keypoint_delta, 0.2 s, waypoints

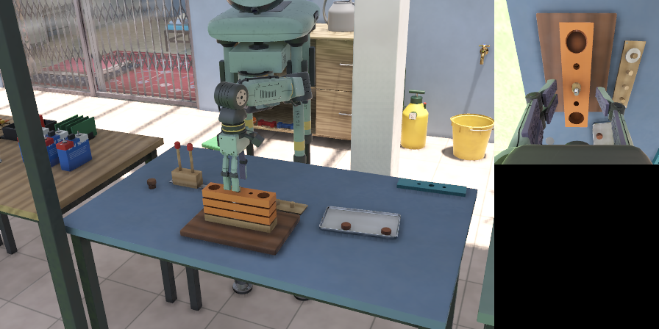R -66 663 1356, 0 100 0, 42 0 91, 64. Base. Camera 826, -2 42 91, 100 6 0

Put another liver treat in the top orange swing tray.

R500479500 B500500500
